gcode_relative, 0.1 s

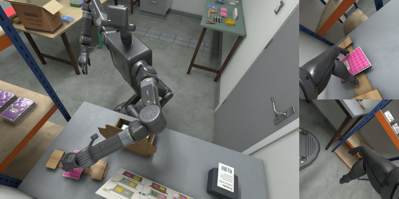R 228 -340 803, 5 -3 -100, 64 77 1, 95, tips 15 -8 124, 24 102 125, 7 102 125, -10 40 66, -21 39 60. L 559 370 852, 4 3 -100, -69 73 -1, 96, tips 15 12 123, 24 -105 124, 7 -106 126, -10 -40 66, -21 -39 59. Base. Camera 441 725 1689, -41 -46 -79, -81 58 8

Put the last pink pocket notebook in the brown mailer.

T1 G91 G1 X0.0 Y0.0 Z0.0 A0.0 B0.0 C0.0 S94.9
T2 G91 G1 X0.0 Y0.0 Z0.0 A0.0 B0.0 C0.0 S85.7
T2 M100 (thumb) 0.0 -1.8 0.1
T2 M100 (index) 0.0 4.2 0.1
T2 M100 (middle) 0.0 4.6 0.0
